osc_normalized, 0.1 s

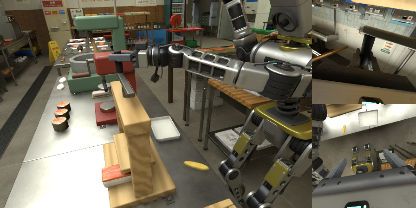R 383 -127 1337, 0 0 -100, 0 -100 0, 110. L 732 -90 1251, 91 -42 0, 42 91 0, 24. Camera 792 546 1397, -26 -84 -47, -95 32 -3

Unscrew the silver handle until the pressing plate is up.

[0.000, 0.000, 0.000, 0.000, 0.000, 0.000, -1.00, 0.088, 0.051, 0.000, 0.000, -0.002, 0.023, 0.66]
